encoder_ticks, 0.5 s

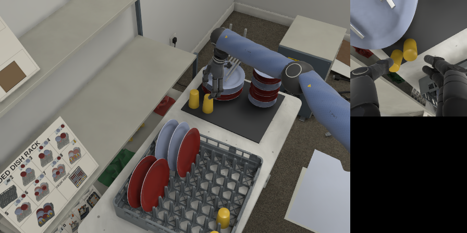R joints 91 23 -125 25 -67 42 -58, 1061 -471 896, 7 19 -98, -93 36 0, 75, tips 0 -50 177, 15 48 178, -15 48 178. Torso joints 721. Base. Camera 168 545 2219, 50 -43 -75, -67 -74 -1
3088,2309,621,2335,1284,2524,1386,75,0,-50,177,15,48,178,-15,48,178,721,0,0,2048

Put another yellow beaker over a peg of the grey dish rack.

3071,2302,621,2326,1300,2520,1392,66,0,-45,177,15,43,178,-15,43,178,721,0,0,2048
